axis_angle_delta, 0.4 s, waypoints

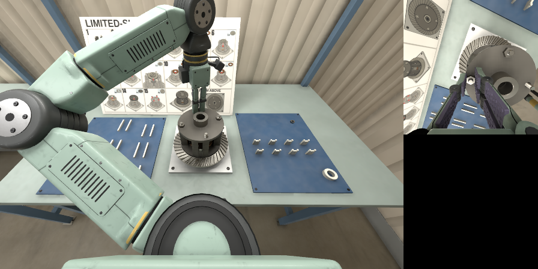R 615 16 162, 0 0 -100, -93 -37 0, 16. Base. Head 0 50. Camera 233 0 459, 64 0 -77, 0 -100 0

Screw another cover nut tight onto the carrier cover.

position: -0.4 0.1 0.0; rotation: 0.00 0.00 -1.00 51.9; gripper: 0.9
